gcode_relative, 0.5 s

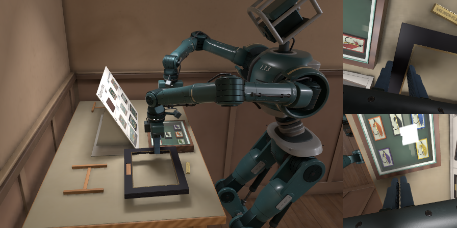R 456 -174 117, 0 1 -100, 100 -1 0, 5. L 543 114 58, 0 0 -100, -2 100 0, 29. Base. Camera 619 1137 648, -12 -91 -40, -99 12 2

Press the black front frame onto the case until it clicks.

T1 G91 G1 X-1.4 Y-9.3 Z3.9 A0.0 B0.0 C0.0 S0.5
T2 G91 G1 X4.1 Y-14.2 Z36.2 A-0.1 B0.0 C14.5 S1.3
